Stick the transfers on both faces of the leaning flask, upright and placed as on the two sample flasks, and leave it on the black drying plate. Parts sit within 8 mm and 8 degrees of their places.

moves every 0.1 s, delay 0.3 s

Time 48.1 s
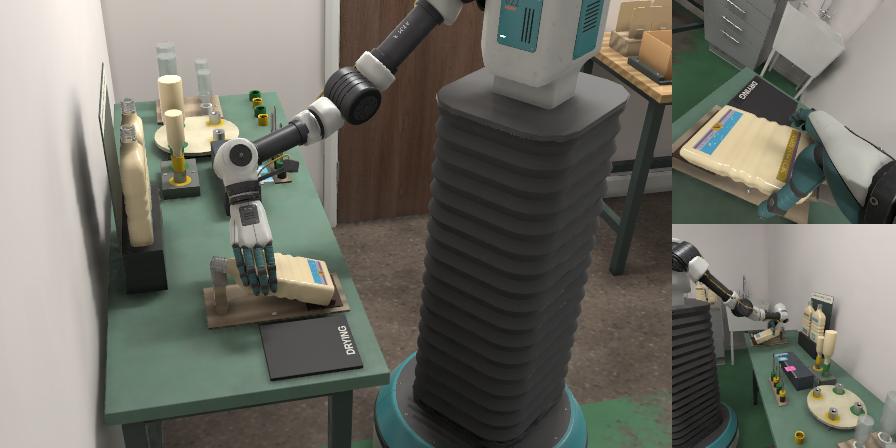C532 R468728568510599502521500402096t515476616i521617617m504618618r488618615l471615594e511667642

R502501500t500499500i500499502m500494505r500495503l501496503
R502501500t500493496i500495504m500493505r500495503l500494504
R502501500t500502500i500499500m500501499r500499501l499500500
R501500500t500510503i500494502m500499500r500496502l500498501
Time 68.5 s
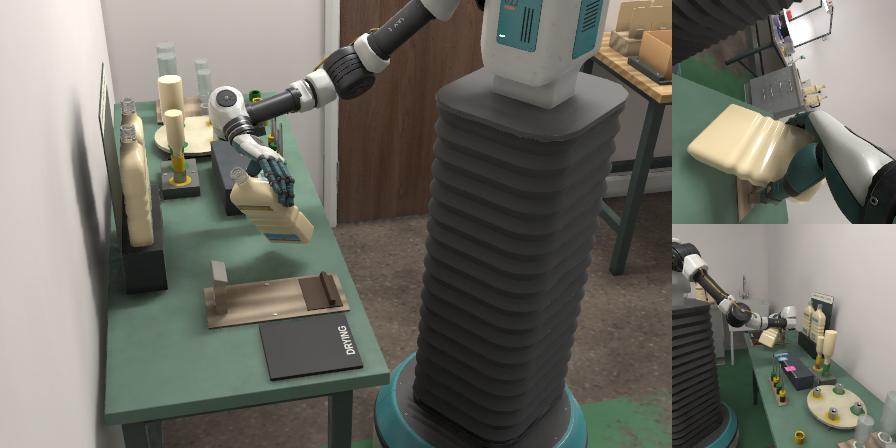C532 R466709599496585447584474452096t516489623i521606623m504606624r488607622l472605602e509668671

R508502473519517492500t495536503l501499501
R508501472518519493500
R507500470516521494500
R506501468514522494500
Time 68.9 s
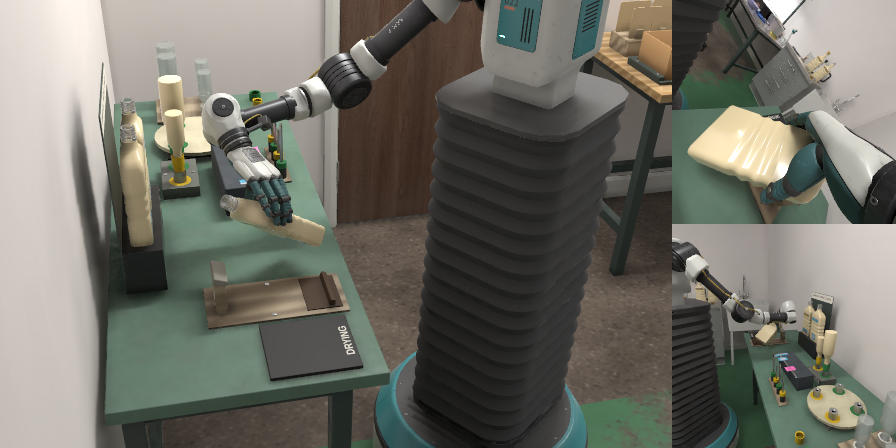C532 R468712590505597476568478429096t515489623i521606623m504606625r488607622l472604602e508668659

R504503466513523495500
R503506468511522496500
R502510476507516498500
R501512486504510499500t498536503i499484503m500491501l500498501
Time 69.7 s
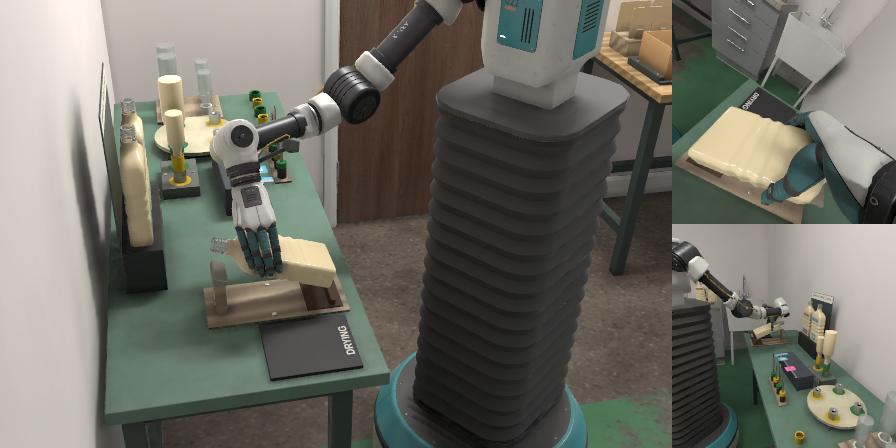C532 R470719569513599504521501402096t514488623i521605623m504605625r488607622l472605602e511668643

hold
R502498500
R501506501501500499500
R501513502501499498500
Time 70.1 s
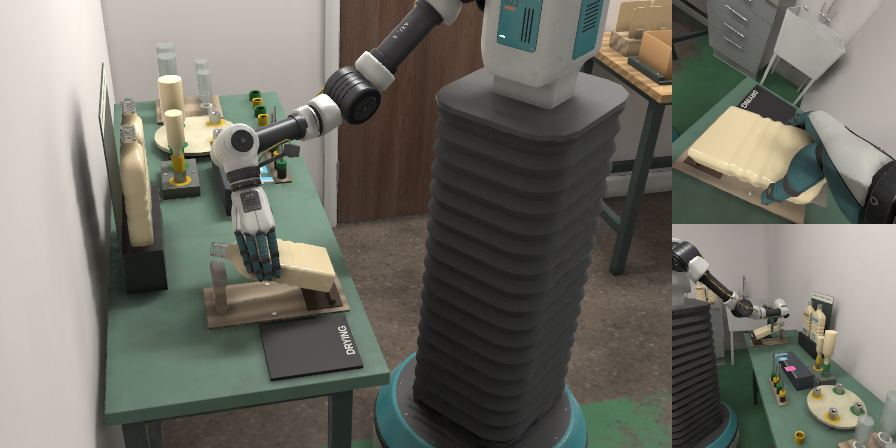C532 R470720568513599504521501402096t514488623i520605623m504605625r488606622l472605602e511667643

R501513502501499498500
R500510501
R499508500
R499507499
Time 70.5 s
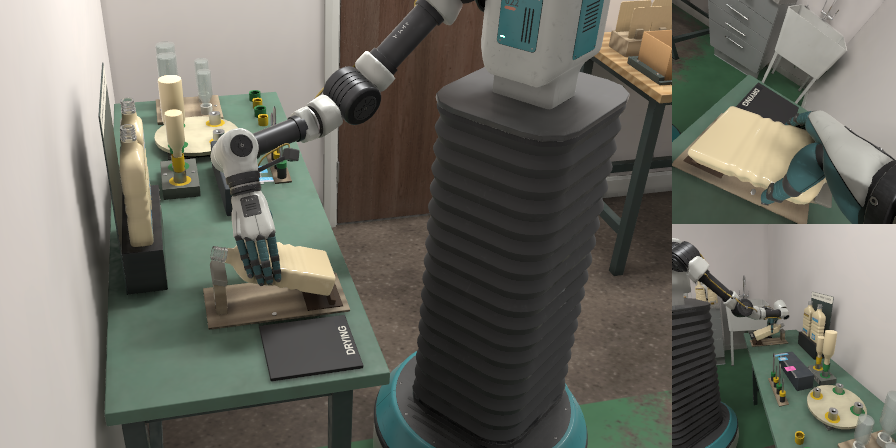C532 R470724569515599505522501402096t514488623i520605623m504605625r488606622l472605602e511666642

R500503499t499536503
hold
R502499501
hold
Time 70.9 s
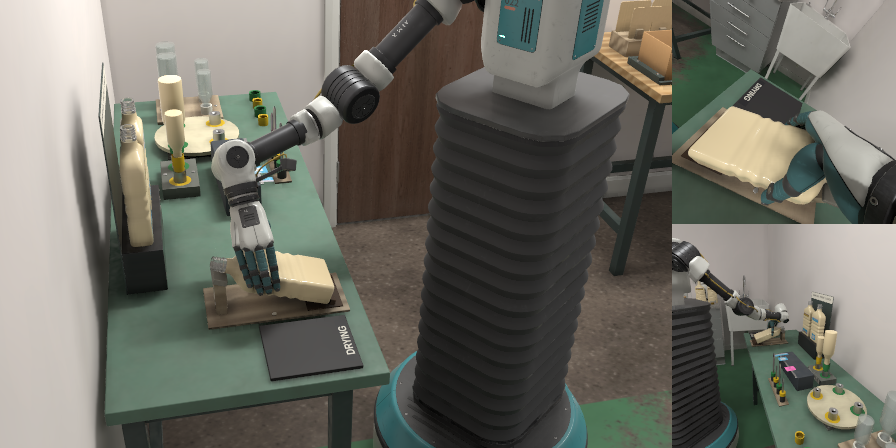C532 R469728569515599505522501402096t515488623i521605623m504605625r488606622l472605602e510665640

hold
R502500500t498527504i500489503m500493501r500496501
Rt499509502i500496501m500498500r500499500l500499500
Rt500499500i500501499m500501500r500501500l500501499
Rt500498499i500503498m500503499r500503499l500504497
R502500501t500497499i500505497m500505498r500505497l500503498
Rt499489494i500519487m500515491r500515490l499514489
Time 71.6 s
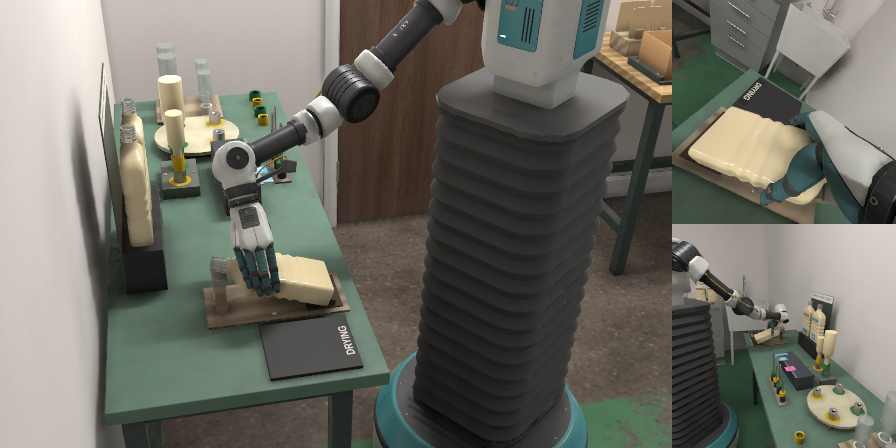C532 R469728569515599505522501402096t516487623i521606623m504606625r488607621l472605602e510665640

Rt501483489i500516490m500514491r500510493l499514488
Rt498489492i500508495r500509494l500510492
Rt497497497i500499502m500503498l499503497
Rt499502501
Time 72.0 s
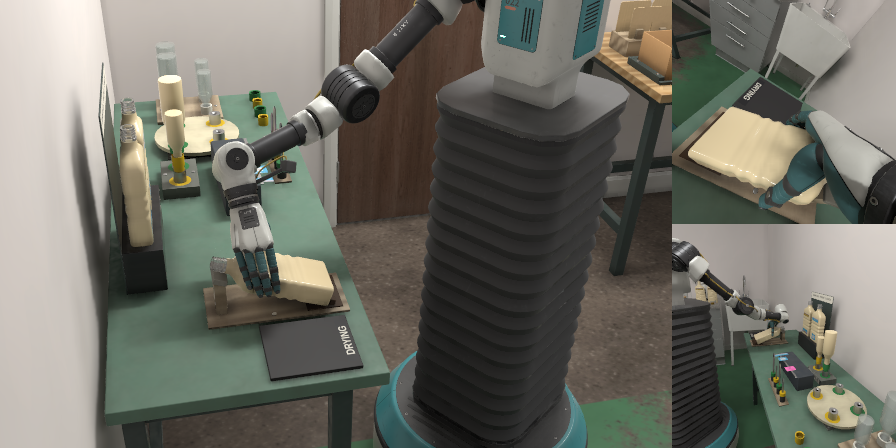C532 R469729569515599505522501402096t516478619i521619615m504616619r488617615l472613596e510665640

hold
hold
R501496500
R499486499
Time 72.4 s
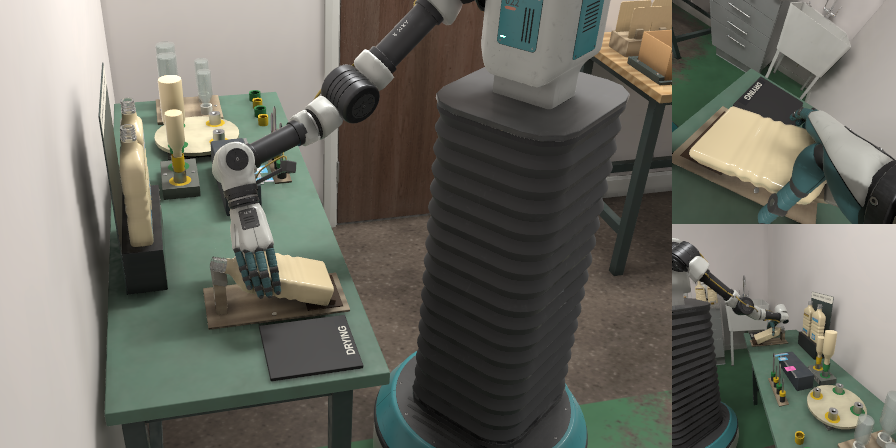C532 R469729569515599505522502402096t515472614i521621614m504622615r488622612l471619590e510665640

R497475499
R496468499
R497466499
R497470499
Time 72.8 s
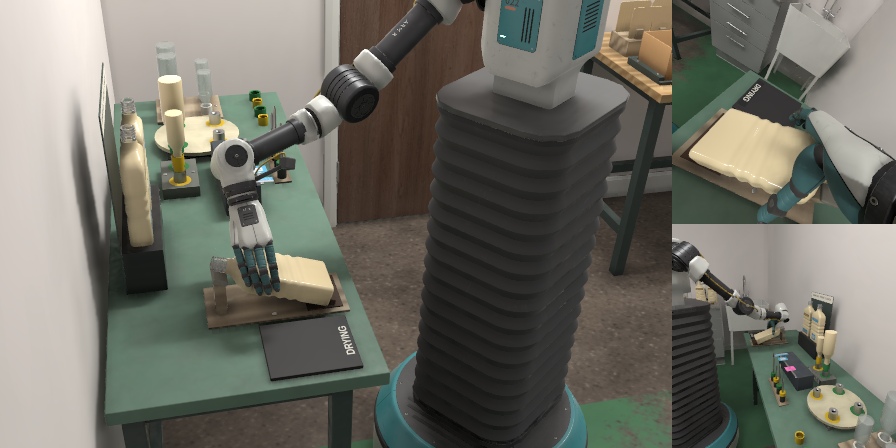C532 R468724568515599505522501402096t515472614i521621615m504622615r488622612l471619590e510665640

R498477499
R500487499
hold
hold
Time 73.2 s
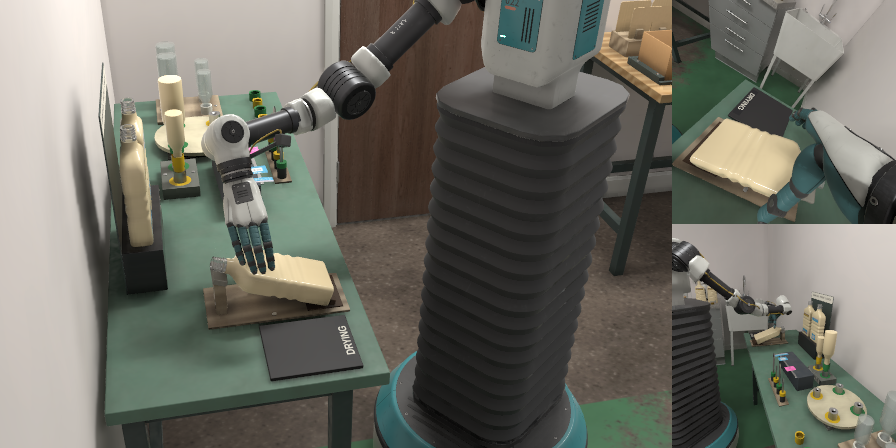C532 R467713568515599505522501402096t515472614i521621615m504622615r488622612l471619590e508663641

hold
hold
hold
R502498501
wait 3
Rm500499500
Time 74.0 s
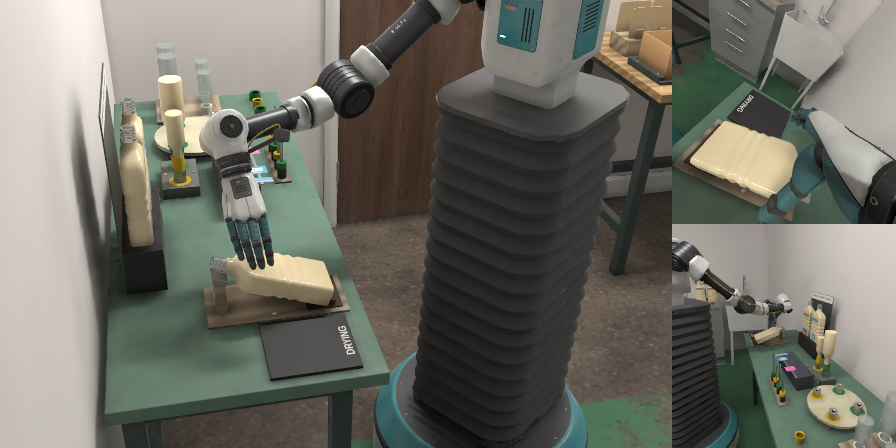C532 R467712568515599505522502402096t515472614i521621615m504622615r488622612l471619590e508663641

Rt500503502i498496503m500485503r499491503l500498502
Rt501508506i496491507m500445495r499457505l501479513
Rt499513508i495487508m502431474r501426480l505440510
Rt500513507i496488506m503445461r503433456l507426481
Ri498492503r503465452l506447457
Rm501493486l503480463
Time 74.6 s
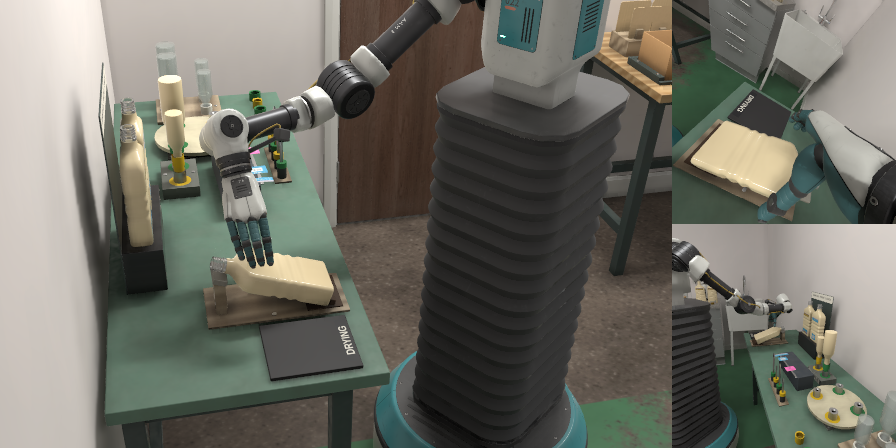C532 R467712568515599505522502402096t515477618i518616619m503583616r487593617l472605600e508663641

Rm500498493l500499484
Rm500499494l501500497
Rl501500498
Rl501500498
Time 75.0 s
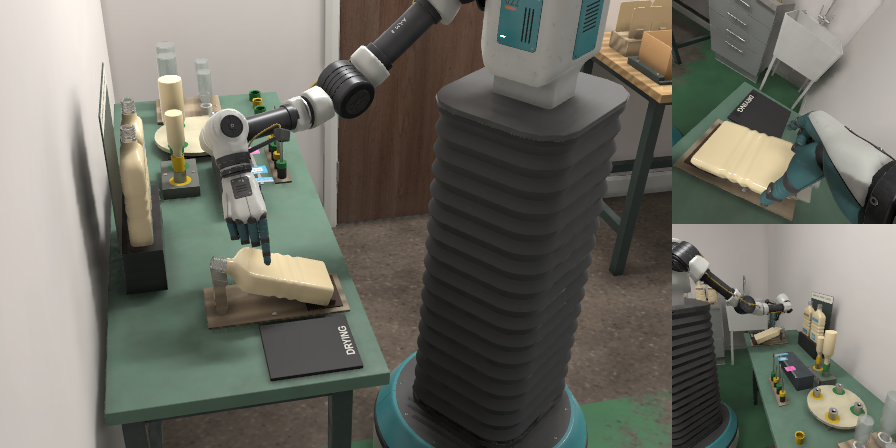C532 R467712568515599505522502402072t515488623i515605624m506544579r490540567l478538564e508663641

hold
Rl500500498
hold
hold
hold
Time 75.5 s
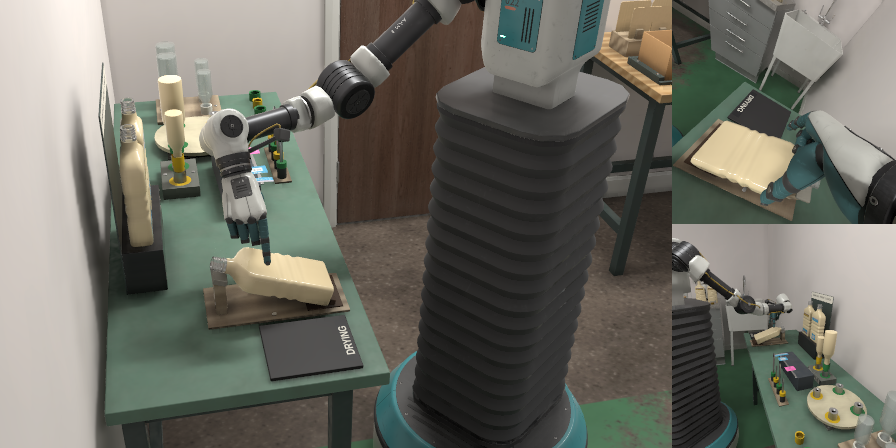C532 R467712568515599505522502402071t515488623i515605624m506543574r490540566l479539560e508663641

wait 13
R501495512499497502500t500513502i500486502
R501492525497492504500t500516502i500482502
R499495542496486507500t500514501i500485501
R498499554494481510500t500509500i500489500
R498502562494476513500t500509499i500489500
R499502563494473514500t500510500i500489500
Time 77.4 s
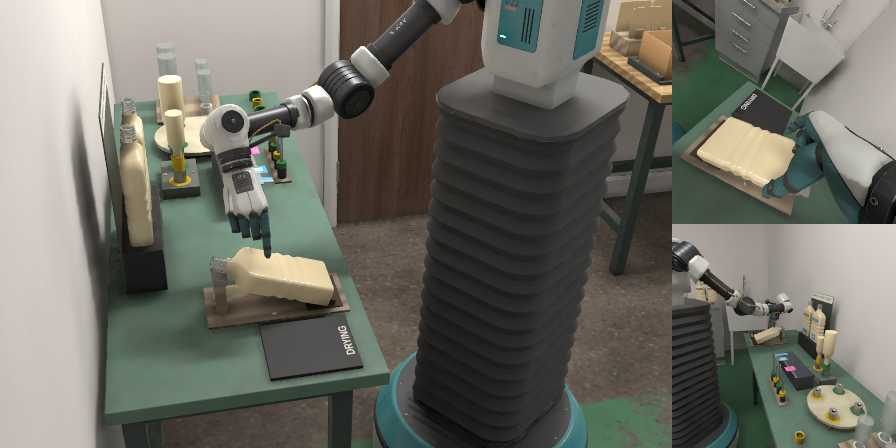C532 R466710575511599503529500404051t515501625i515590626m506543574r490540566l479539560e508666650

R500502561495472516500t500510500i500496500
R502501559496471518500t500502500i500497500
R503501558500470520500t501512498i502486497m500500498r500500498l500501498
R503501559503470520500t500503500i500498500m500500501r500501500l501500500
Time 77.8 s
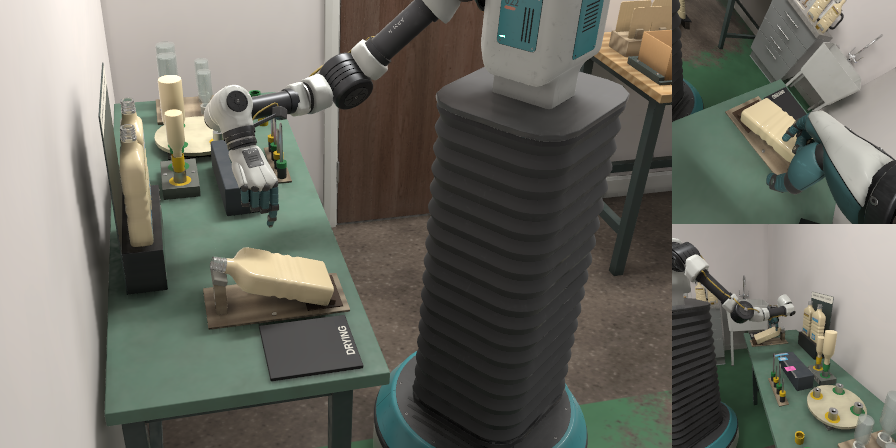C532 R465711600492600495561501421033t515512625i515577626m506543574r490540566l479539560e509667673

R502499559507471518500t500506499i500495499m500500501r500501500
R500497561510471515500t499498500i499506501r500500501l500500501
R499494561512471511500
R499493560514471508500
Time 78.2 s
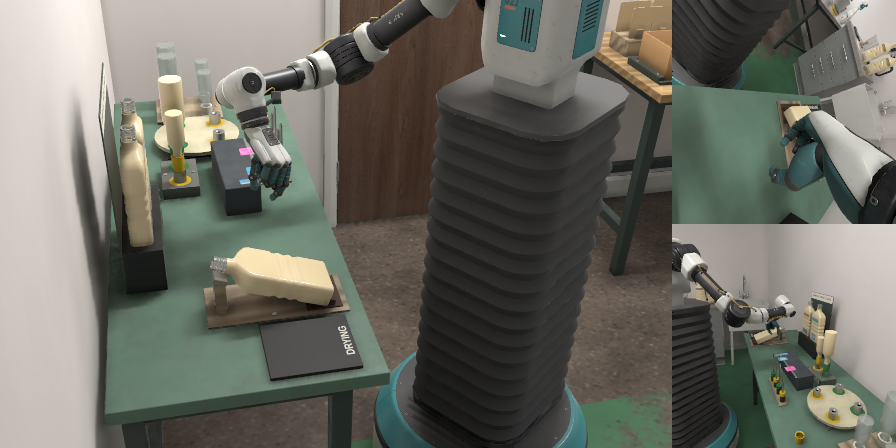C532 R465712625468594487585523453022t516520624i516571625m506543574r490541565l479539559e510659697

R499494554515472505500
R499497545514475503500
R500504530510483501500
R501509516506491500500
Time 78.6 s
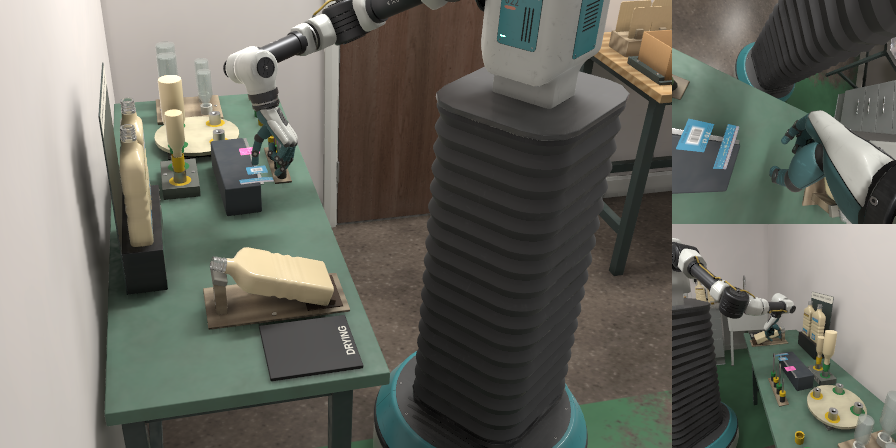C532 R464710650459590487591541497025t515519624i515575625m506543574r490540566l478539560e508641712

R501507506503496499500
hold
R500499499
hold
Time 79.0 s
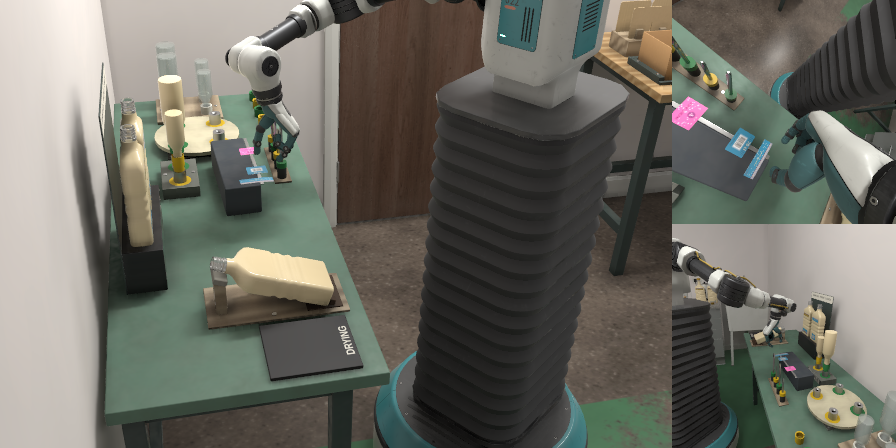C532 R464713662460591489588541523025t515519624i515575625m506543574r490540566l478539560e508638714

R501501499
R501512499
R500523499
R500526499
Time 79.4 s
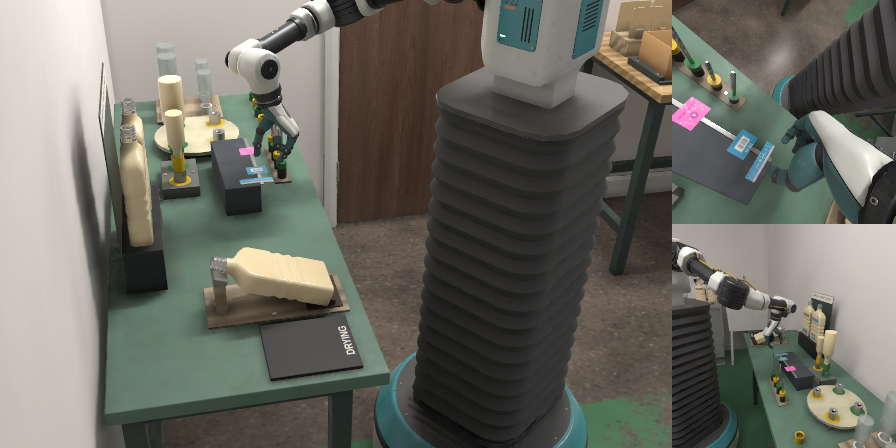C532 R464713662461591489588541523025t515519624i515575625m506543574r490540566l478539560e508639714

R500522499501500501500
R500517499
R499514499
R495509498
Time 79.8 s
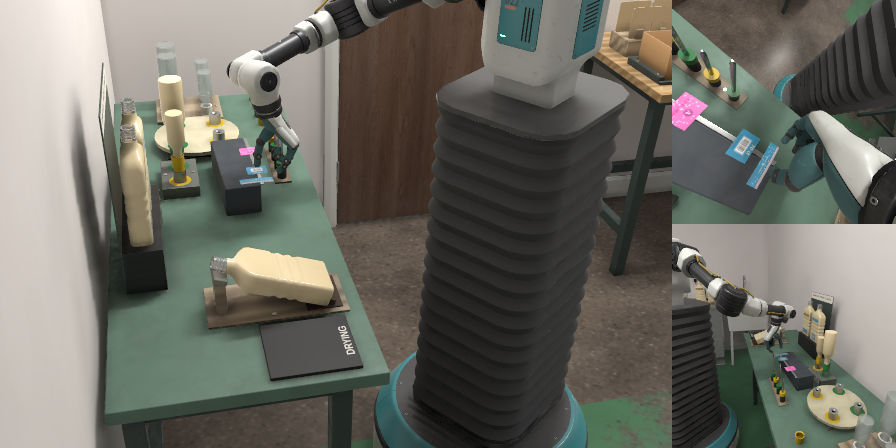C532 R464722662461591489588540523025t515519624i515575625m506543574r490540566l478539560e512649711

R492504497
R494500497t500505500i500495500m500500499r500500499l500500499
R498498498i500496500m499500500r500499500l501500500
R500496499i500495500m500500501r500500501
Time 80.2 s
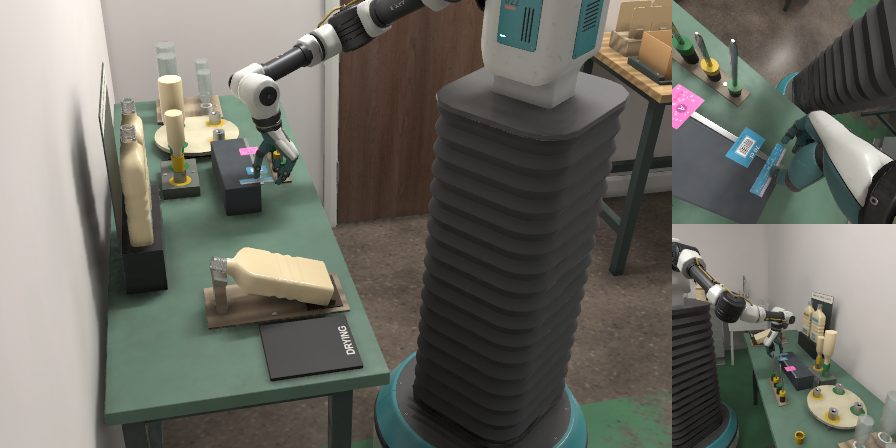C532 R462728662460591490588541523025t515519624i515575625m506543574r490540566l478539560e513653707

R500495500m500501500r500500501
R499495499t500504500i500495499m500500497r500501498l500500498
R499496499t500503500i500495500m500501500r500500499l499500500
R499496499t500503500m500500501l500500501
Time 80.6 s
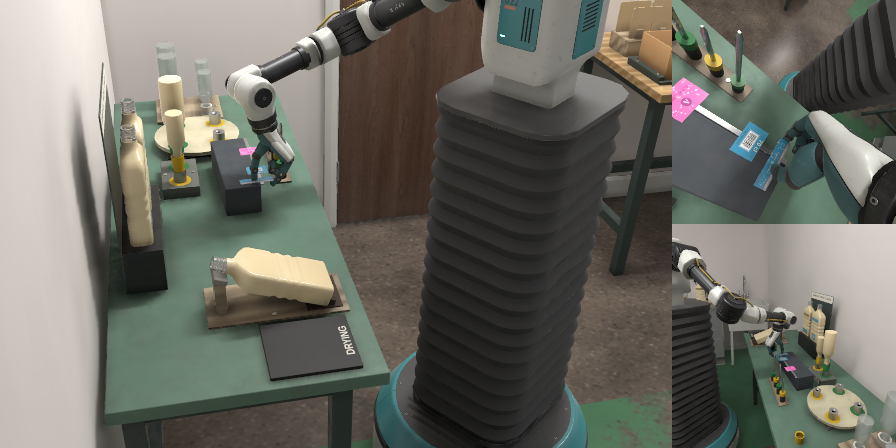C532 R461728661460591490588541523018t515524624i515570625m506543574r490540566l479539560e512653707

R500496499t500503500i500497500r500500501l500500501
R500496499i500495500
Rt500509500
R502498499t500503500i500496500
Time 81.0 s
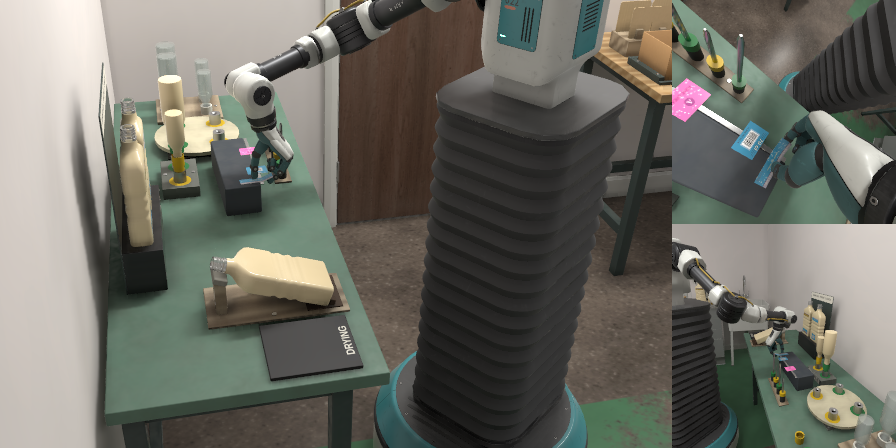C532 R460726661460591490588541523013t515527624i516565625m506544574r490540565l479539560e512653707

R503499499t500503500i500495500
R504499500t500503500i500495500
R504500500
Rt500504500
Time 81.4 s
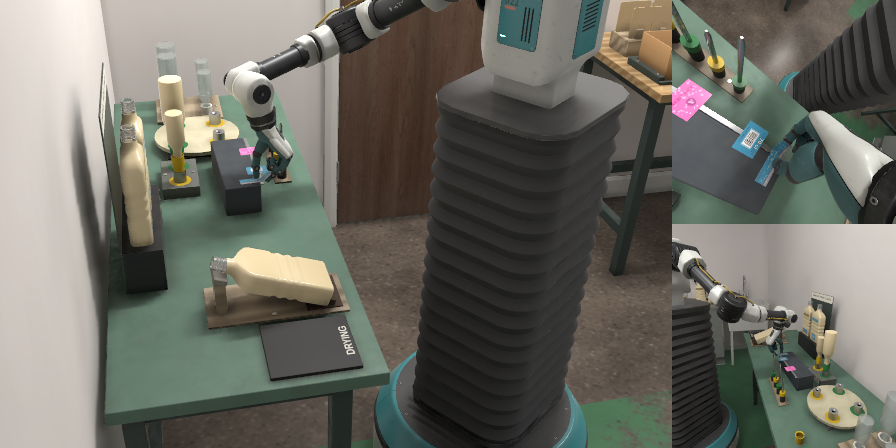C532 R460726661460591490588541523004t515533624i516561625m506544574r490540566l478539560e512653707

Rt500501500i500497500
Rt500503499i501494498m500500498r500500498l501500498
Rt500504500i501495500m500500501r500500501l501500500
Rm500500501r500500501
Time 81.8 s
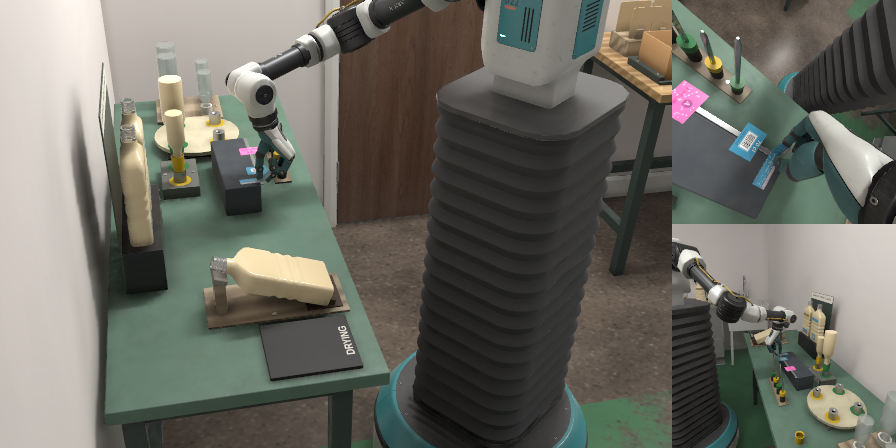C532 R461726661460591490588541523000t515536624i516556626m506544574r490540566l478539560e512653708

Rt500499500i500500501m500500501l500500501
Rt500503498i500497498m500500498r500500499l500500499
Rm500500497r500500497l500500497
Rt500506499i501495498m500500497
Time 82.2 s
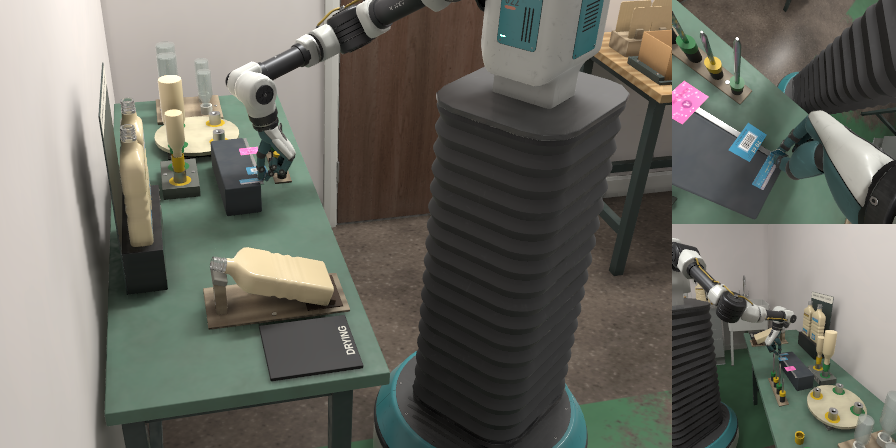C532 R462726661460591490588541523000t515538625i517552626m506544574r490540566l479539560e512652708

R500496499m500500497r500500497l500500497
R499492499m500500497r500500497
R497488499i501494498m500500497r500500497l500501498
R496484498m500500497r500501498l500501498
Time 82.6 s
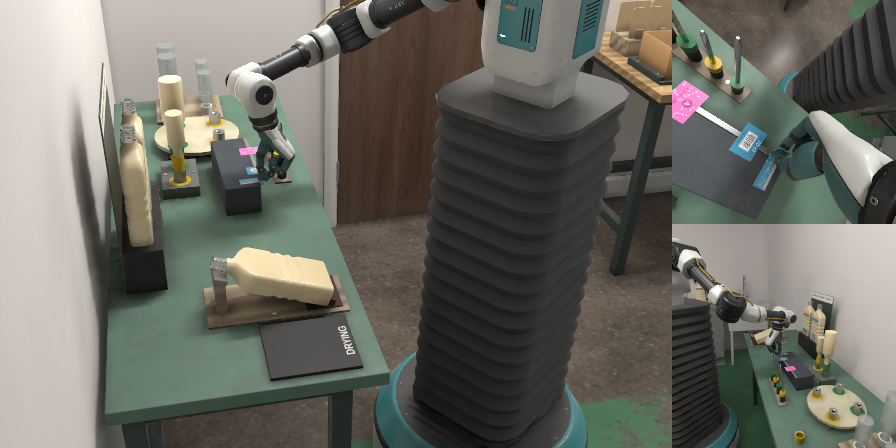C532 R461726661460591490588541523000t515539624i517552625m506544571r490540563l479539557e512653708

R494479498
R493475497m500500498r499501499
R491471497
R492471496
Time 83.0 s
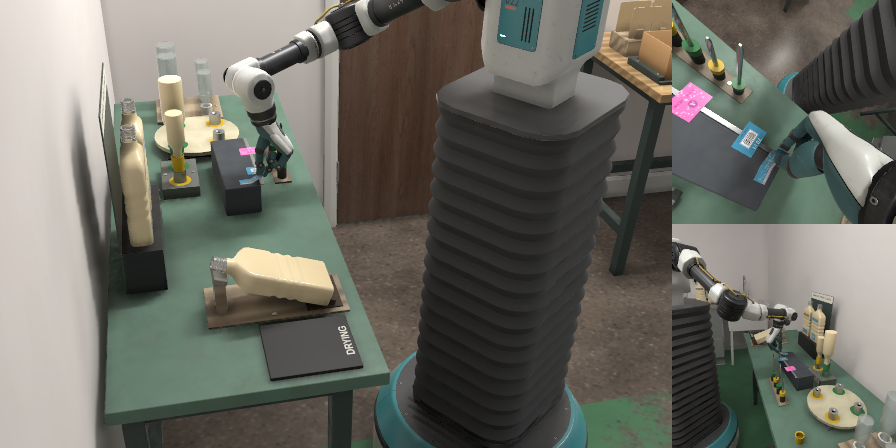C532 R460721661460591490588541523000t515540624i517551625m506544567r490541560l479540554e510649708

R496481498
hold
hold
hold
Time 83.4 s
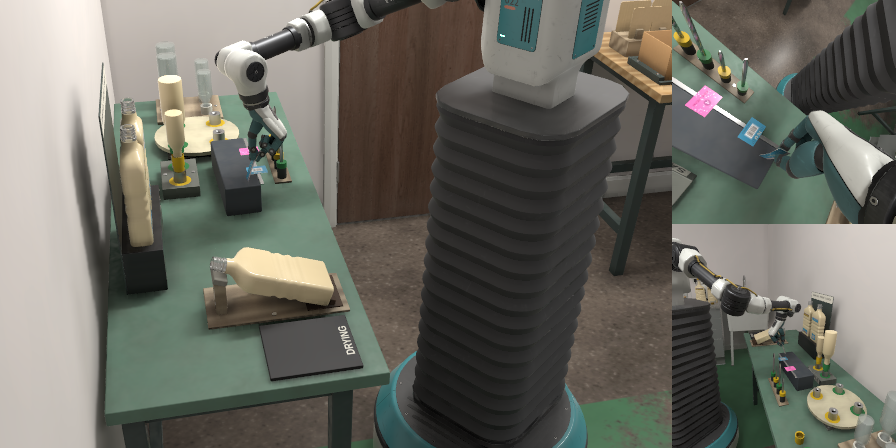C532 R456711660460591490588541523000t515540624i517551625m506544566r490541560l478540554e507644708

hold
R500498499
R500499498
hold
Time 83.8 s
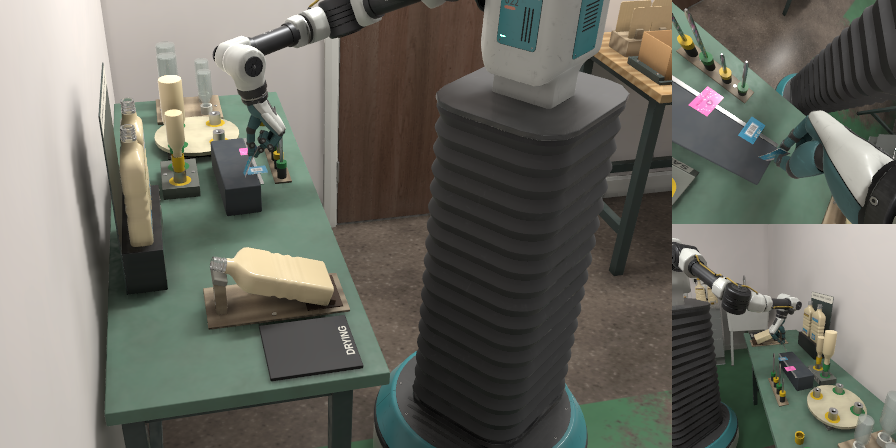C532 R456710660460591490588541523000t515540624i517551625m506544566r490541560l478540554e507644708

hold
hold
R500494490499505502500t501504499i501496499
R499491479498511504500
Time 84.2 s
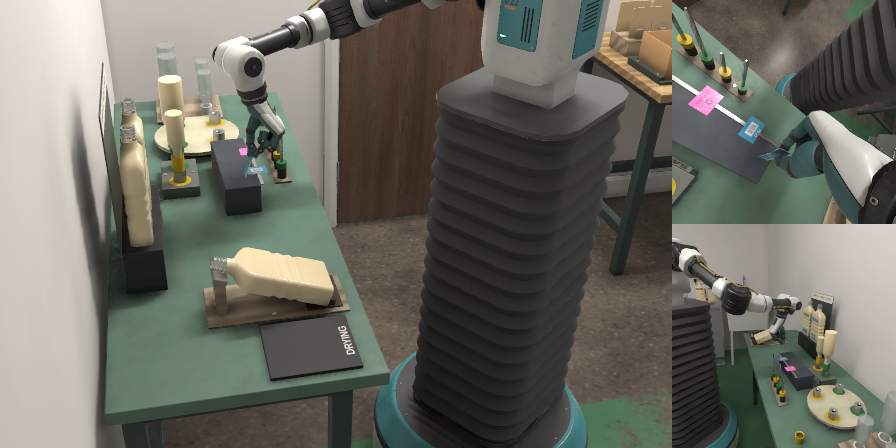C532 R456710660460591490588541523000t515540624i517551625m506544566r490541560l478540554e507645708

R503493465496517506500t501503499m500500501
R509499456494522508500
R514501449491526508500
R516501446489527507500i500496499m500500501
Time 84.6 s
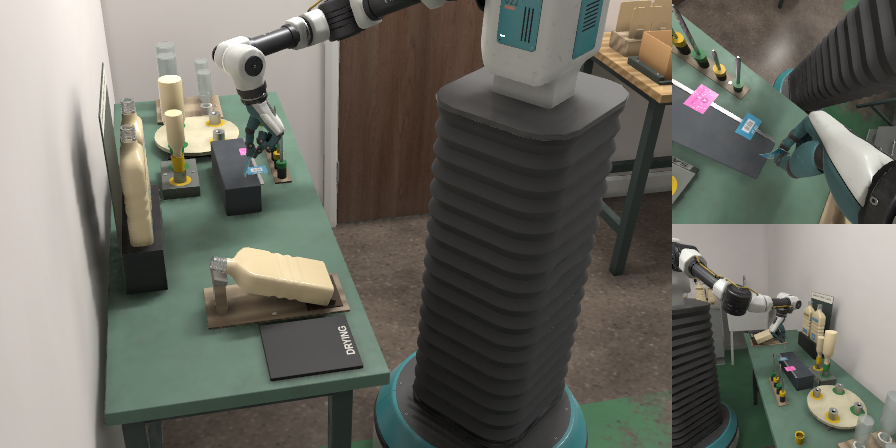C532 R455708654456590493588545514000t515540624i517551626m506544566r490541560l478540554e507648705

R518500444488528506500r500500501l501500501
R518498441487529505500
R516496442486530503500
R512493445485531501500
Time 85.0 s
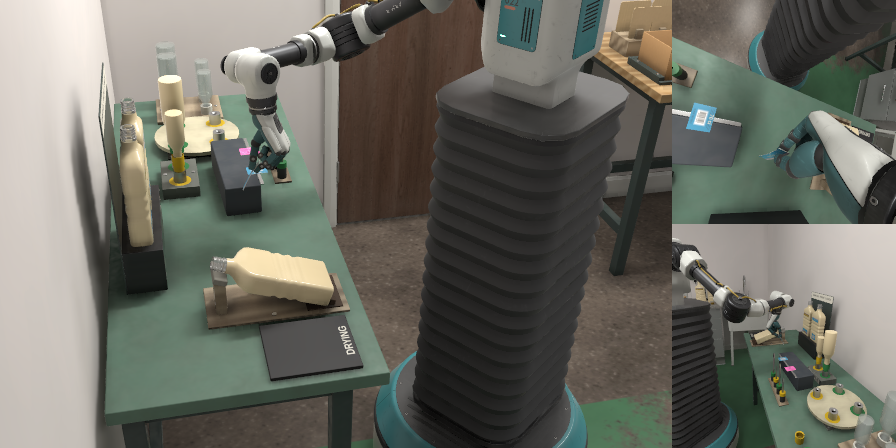C532 R460709633445584500581553475000t515539624i517551626m506544567r490541560l478540554e510659696

R511490447484532498500
R510487449483532496500
R510485451482531494500
R510485453482529493500
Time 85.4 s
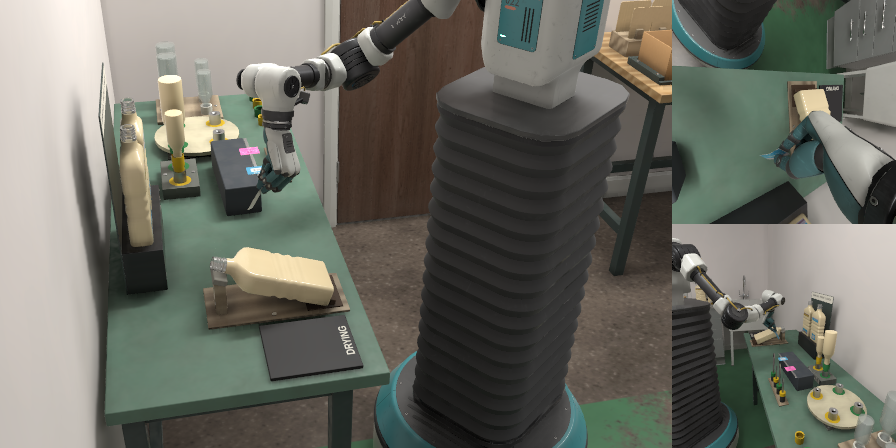C532 R465707610444583509559546433000t515539624i517551625m506544568r490541561l479540555e515670683

R509487455482526492500
R507491461484522492500
R503498471488516494500
R500504482493510496500
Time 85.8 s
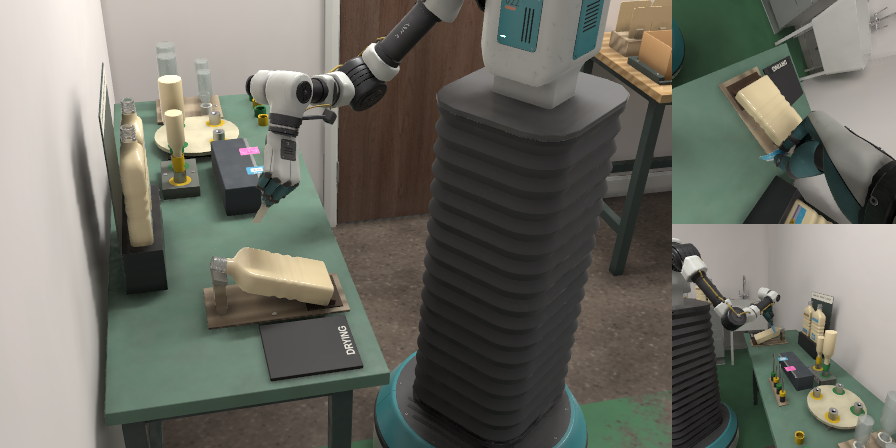C532 R470702587458590508522518404000t515539624i517551625m506544568r490541561l479540555e518675670

R499504493
hold
R501499500499500501500
hold
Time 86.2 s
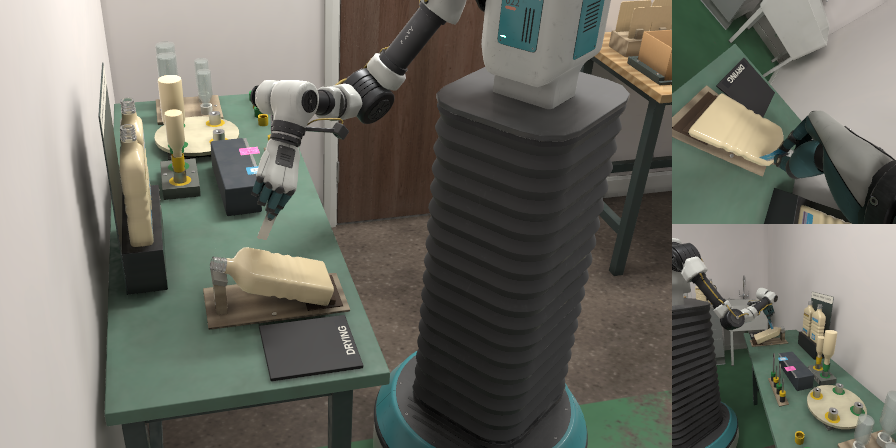C532 R470703579465594504506506400000t515539624i517551625m506544568r490541561l479540555e520677665

hold
hold
hold
R501504500
